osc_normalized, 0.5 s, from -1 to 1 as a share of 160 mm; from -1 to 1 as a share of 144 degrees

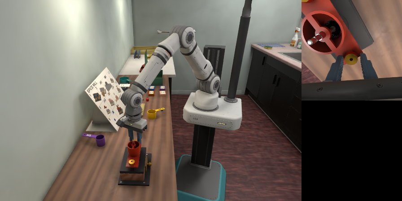R 562 -263 114, 0 1 -100, -16 -99 -1, 34. Base. Camera 1231 90 704, -83 -33 -45, -36 93 -2

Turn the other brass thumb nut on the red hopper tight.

[0.005, 0.003, 0.000, -0.001, -0.001, 0.384, 0.44, 0.000, 0.000, 0.000]
